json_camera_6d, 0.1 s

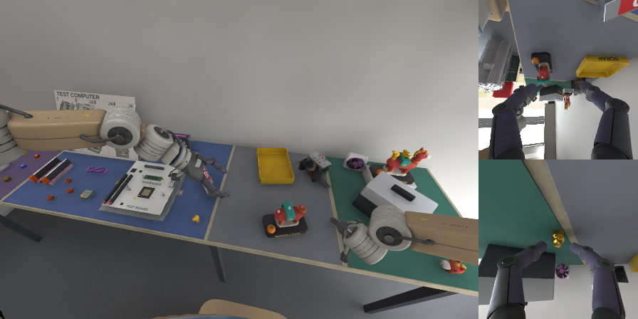R 377 233 654, 36 16 92, -84 -38 39, 37, tips 0 -27 146, 0 27 146. L -46 69 578, 66 46 59, -13 -71 69, 72, tips 0 45 146, 0 -44 147. Base. Camera 659, 0 -71 -71
{"right": {"position": [0.377, 0.233, 0.654], "rotation": [-0.415, 0.910, 0.006, -0.837, -0.385, 0.388], "gripper": 0.037, "thumb": [0.000, -0.027, 0.146], "index": [0.000, 0.027, 0.146]}, "left": {"position": [-0.046, 0.069, 0.578], "rotation": [-0.737, 0.540, 0.406, -0.135, -0.707, 0.695], "gripper": 0.072, "thumb": [0.000, 0.045, 0.146], "index": [0.000, -0.044, 0.147]}, "base": [0.000, 0.000, 0.000]}

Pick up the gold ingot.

{"right": {"position": [0.378, 0.236, 0.660], "rotation": [-0.416, 0.909, 0.004, -0.839, -0.386, 0.385], "gripper": 0.037, "thumb": [0.000, -0.027, 0.146], "index": [0.000, 0.027, 0.146]}, "left": {"position": [-0.046, 0.069, 0.578], "rotation": [-0.738, 0.539, 0.406, -0.134, -0.706, 0.695], "gripper": 0.072, "thumb": [0.000, 0.045, 0.146], "index": [0.000, -0.045, 0.147]}, "base": [0.000, 0.000, 0.000]}
